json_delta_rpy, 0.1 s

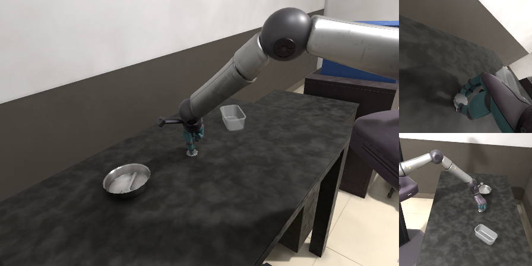R 452 560 26, 1 1 -100, 100 4 2, 21, tips 15 29 124, 23 65 126, 6 65 126, -10 41 66, -21 39 60. Camera -364 513 537, 88 1 -48, -4 -99 -9

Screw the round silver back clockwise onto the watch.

{"arm": {"position": {"x": 0.0, "y": 0.7, "z": 0.1}, "rotation": {"roll": -0.1, "pitch": -0.1, "yaw": -8.1}, "grip": 0.27}}
